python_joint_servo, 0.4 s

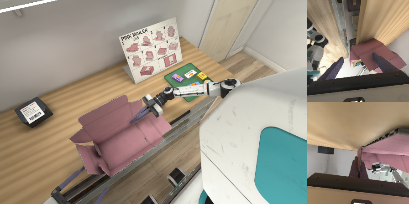R joints 68 48 -96 84 -9 44 -109, 501 -52 45, 9 97 -24, -100 10 1, 2. L joints -25 64 20 124 113 -59 98, 370 220 84, 29 -80 -53, 93 11 35, 115. Torso joints 293. Base. Camera 189 92 744, 40 -38 -84, -65 -76 3
right.servo_j([1.179, 0.841, -1.672, 1.464, -0.153, 0.764, -1.910])
right.gripper.move(0.002)
left.servo_j([-0.442, 1.121, 0.350, 2.167, 1.969, -1.037, 1.707])
left.gripper.move(0.115)
torso.move(0.293)
base.move(0.000, 0.000, 0.000)

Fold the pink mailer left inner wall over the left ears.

right.servo_j([1.180, 0.839, -1.674, 1.464, -0.155, 0.760, -1.909])
right.gripper.move(0.000)
left.servo_j([-0.402, 1.035, 0.177, 2.318, 1.662, -0.747, 1.835])
